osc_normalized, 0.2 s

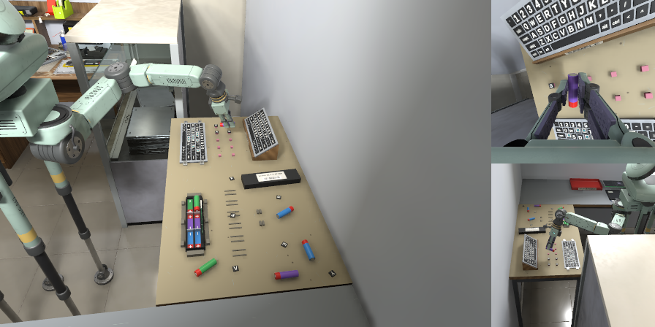R 781 275 888, 31 28 -91, -20 -92 -35, 17. Base. Camera 675 -835 1554, 13 77 -62, 99 -12 6

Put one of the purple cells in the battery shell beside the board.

[-0.107, -0.332, 0.028, 0.007, -0.102, -0.219, 1.00, 0.000, 0.000, 0.000]
